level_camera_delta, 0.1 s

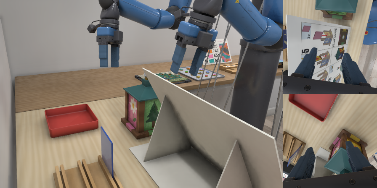R -109 211 842, 1 96 -27, 39 24 89, 67. L 126 173 650, -23 97 4, 90 19 38, 54. Base. Camera 442, 1 36 93, 100 -3 0

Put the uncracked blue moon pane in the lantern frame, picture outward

R539489490490525483493 L462471476502499511482 B500500500
